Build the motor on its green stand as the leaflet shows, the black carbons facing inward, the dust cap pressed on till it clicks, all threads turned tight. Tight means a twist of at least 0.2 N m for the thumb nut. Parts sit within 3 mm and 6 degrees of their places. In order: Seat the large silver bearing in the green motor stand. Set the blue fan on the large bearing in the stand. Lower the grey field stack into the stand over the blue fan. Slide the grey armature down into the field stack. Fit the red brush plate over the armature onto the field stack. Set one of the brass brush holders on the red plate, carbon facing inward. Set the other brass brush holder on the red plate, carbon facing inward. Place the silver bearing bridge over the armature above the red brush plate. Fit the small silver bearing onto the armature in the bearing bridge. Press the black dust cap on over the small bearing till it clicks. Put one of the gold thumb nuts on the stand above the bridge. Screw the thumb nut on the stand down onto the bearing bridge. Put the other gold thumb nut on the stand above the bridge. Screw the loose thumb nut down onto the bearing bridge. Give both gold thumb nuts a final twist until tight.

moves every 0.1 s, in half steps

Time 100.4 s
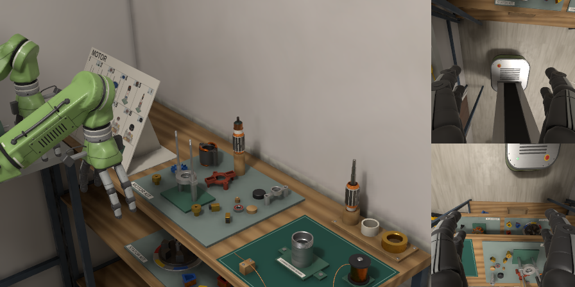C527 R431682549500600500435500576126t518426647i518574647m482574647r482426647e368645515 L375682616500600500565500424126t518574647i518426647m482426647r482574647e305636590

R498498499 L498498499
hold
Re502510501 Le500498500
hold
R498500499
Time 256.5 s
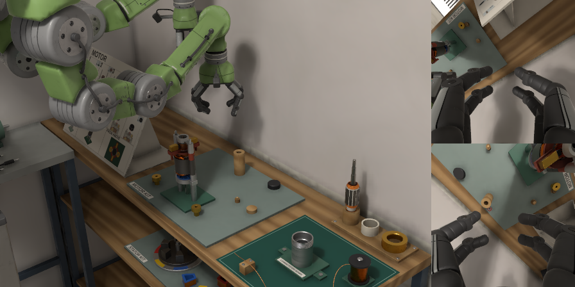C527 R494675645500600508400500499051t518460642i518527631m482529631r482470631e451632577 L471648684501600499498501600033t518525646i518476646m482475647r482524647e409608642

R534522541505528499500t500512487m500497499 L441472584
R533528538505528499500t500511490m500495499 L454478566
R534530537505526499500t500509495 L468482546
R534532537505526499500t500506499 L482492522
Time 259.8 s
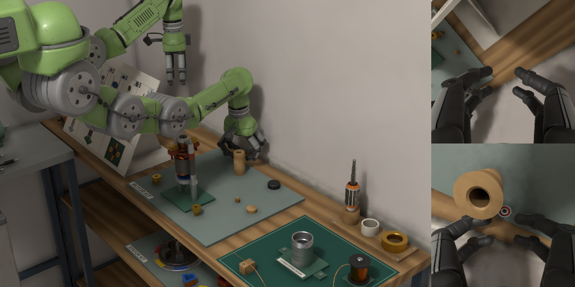C527 R510721662505599513408500539030t518477631i518523631m482523630r482477631e461652591 L462670697501600500498500600033t518525646i518476646m482475647r482524647e405630649

hold
hold
hold
R497514498
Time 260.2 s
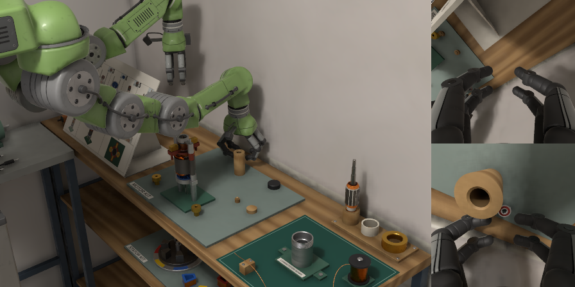C527 R509721662505599513408500539030t518477631i518523631m482523630r482477631e461652591 L462670697501600500498500600033t518525646i518476646m482475647r482524647e405630649

R496526500501500498500
R496528500
R497522498
R498512496
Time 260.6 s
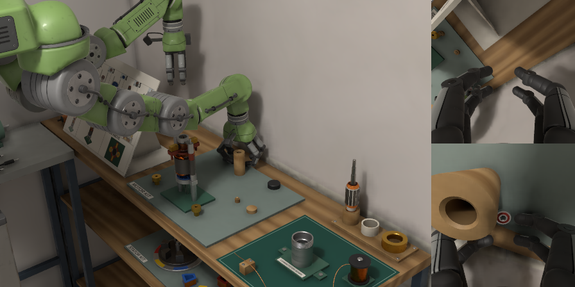C527 R509726663506599513408500539030t518477630i518523630m482523630r482477631e461652592 L462670697501600500498500600033t518525646i518476646m482475647r482524647e405630649

hold
hold
Rt500501500i500498501m500498500r500503500
Rt500504500i500496500m500495500r500505499
hold
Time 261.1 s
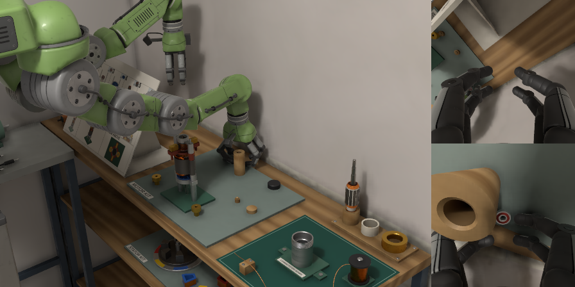C527 R509726663506599513408500539028t518478630i518523630m482522630r482479631e461652592 L462670697501600500498500600033t518525646i518476646m482475647r482524647e405630649

Rt500504500i500496500m500495500r500505499
Ri500496501m500495500r500505500
Rt500502500i500496501m500495500
Rt500503501i500496501m500495501r500504501
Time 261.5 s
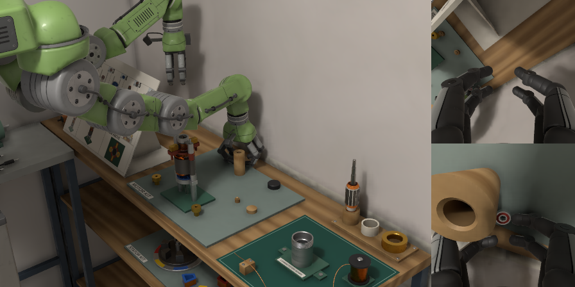C527 R509726663506599513408500539021t518482630i518519630m482516630r482484630e461652592 L462670697501600500498500600033t518525646i518476646m482475647r482524647e405630649

Rt500503500i500496500m500495500r500505500
Rt500504500i500495500m500495500r500505500
Rt500499500i500500501m500495500r500505500
Ri500501500m500495500r500505500
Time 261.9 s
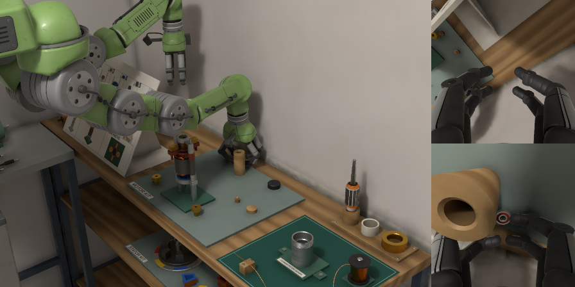C527 R509726663506599513408500539017t518484630i518517630m482510631r482490631e461652592 L462670697501600500498500600033t518525646i518476646m482475647r482524647e405630649

Rm500495500r500505500
Rm500495500r500505500
Rt500502500i500497500m500498498r500502498
Rt500503500i500496499m500497497r500502497
Rt500504500i500495499m500497497r500503497
hold
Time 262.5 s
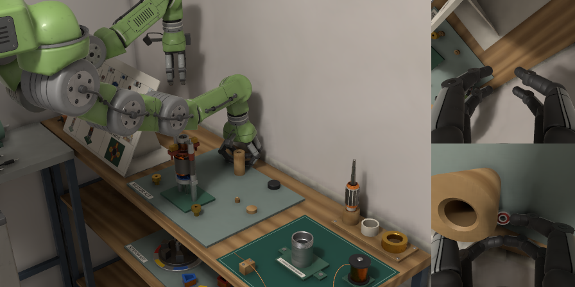C527 R509726663506599513408501539016t518484630i518517630m482506630r482493630e461652592 L462670697501600500498500600033t518525646i518476646m482475647r482524647e405630649

hold
R498500496
R498496496
R498492496
R498486496
R498480496
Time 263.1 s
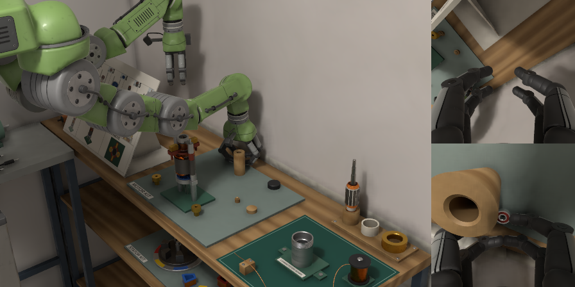C527 R509725663506599513408500539015t518485631i518516630m482506630r482493630e461652592 L462670697501600500498500600033t518525646i518476646m482475647r482524647e405630649

R496480495
hold
R498494496
Rt500504498i500495499m500496499r500504499
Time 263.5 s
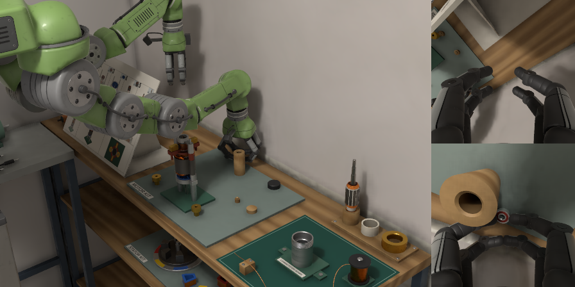C527 R509723663506599513408500539015t518485631i518516630m482506630r482493630e461653591 L462670697501600500498500600033t518525646i518476646m482475647r482524647e405630649

hold
R497498498
R485496510
R471494522
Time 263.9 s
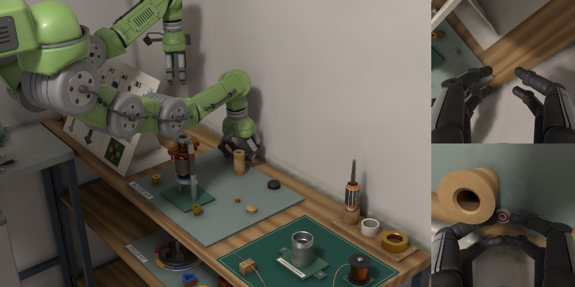C527 R508723664506599513408500539015t518485631i518516631m482506631r482493630e460652592 L462670697501600500498500600033t518525646i518476646m482475647r482524647e405630649

R457494526
R450494521500498500500
R446494505500496500500
R443494490502494501500
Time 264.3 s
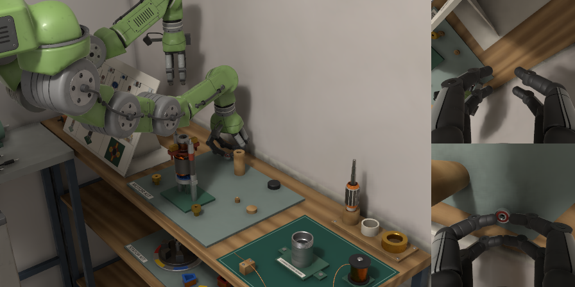C527 R498722668506599513407501538015t518485631i518516631m482506631r482493630e455654593 L462670697501600500498500600033t518525646i518476646m482475647r482524647e405630649

R444498476502492501500
R446496473500492500500
R452496471499492502500
R458498477499494502500
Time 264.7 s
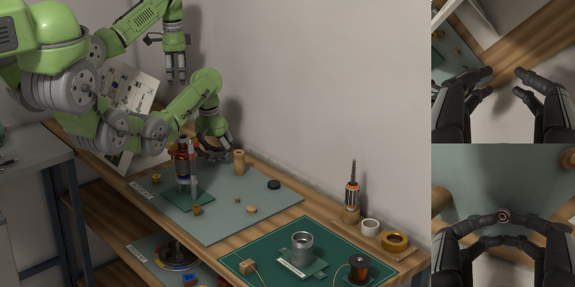C527 R487721664505599514405500533015t518485631i518516631m482506631r482493630e448664587 L462670697501600500498500600033t518525646i518476646m482475647r482524647e405630649

R474500485
hold
hold
hold
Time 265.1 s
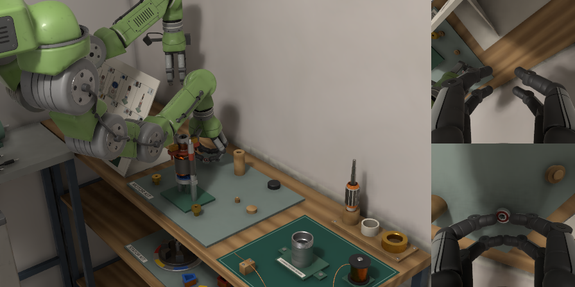C527 R484721662504599513405500531015t518485631i518516631m482506631r482493630e446666585 L462670697501600500498500600033t518525646i518476646m482475647r482524647e405630649

hold
hold
L498494496
Re502490504 L498488496
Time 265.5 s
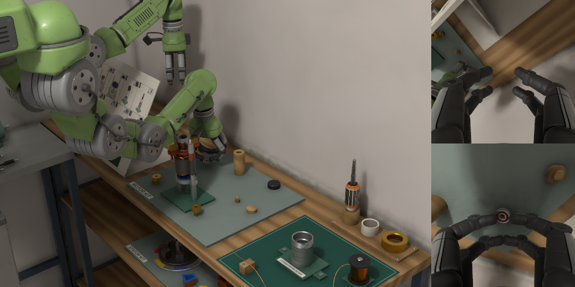C527 R484721662504599513405500531015t518485631i518516631m482506631r482493630e446666585 L462670697501600500498500600033t518525646i518476646m482475647r482524647e405630649

R499500497e502482501 L499480497e503482502
Re502476501 L499474497e503474502
Re502472501 L499470497e503470502
Re502468501 L498464496e503466502
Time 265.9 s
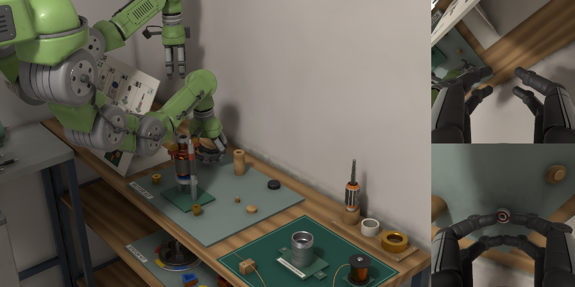C527 R484721662504599513405500531015t518485631i518516631m482506631r482493630e446661585 L462664697501600500498500600033t518525646i518476646m482475647r482524647e405625649

Re501464503 L498460496e503462502
Re502462504 L498458496e503460502
Re502460504 L499456497e505458503
R499500497e502460504 L499456497e505458503
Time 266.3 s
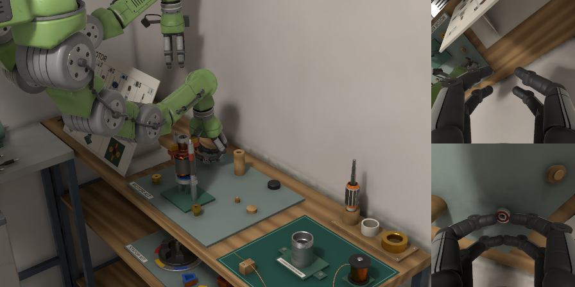C527 R484721662504599513405500531015t518485631i518516631m482506631r482493630e446654585 L462655697501600500498500600033t518525646i518476646m482475647r482524647e405616649

Re504462505 L499458497e503460502
R499498497e503464507 L499460497e503462502
Re503464507 L499462497e503464502
Re505464508 L498466496e503468502
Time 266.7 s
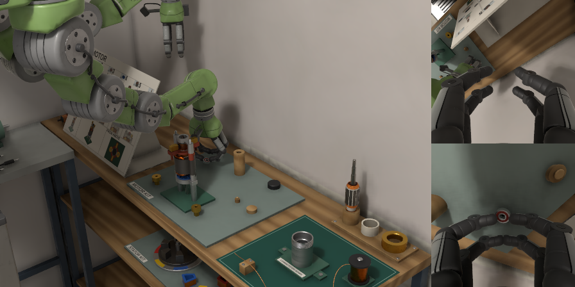C527 R484721662504599513405500531015t518485631i518516631m482506631r482493630e447646586 L462648697501600500498500600033t518525646i518476646m482475647r482524647e405608649

Re505464508 L498474496e503474502
R499496497e504472505 L498482496e503482502
Re502482504 L499488497e503488502
Le505494503
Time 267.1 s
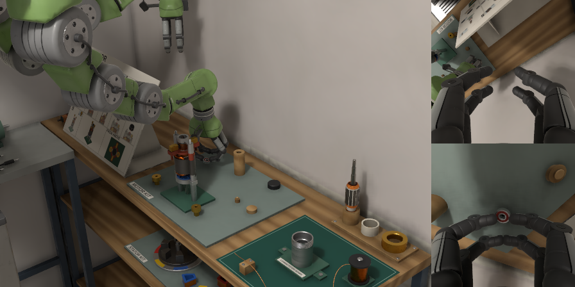C527 R484721662504599513405500531015t518485631i518516631m482506631r482493630e447641586 L462645697501600500498500600033t518525646i518476646m482475647r482524647e405604649

L499496497
hold
hold
R498474496499498497500
R498452496499498495500
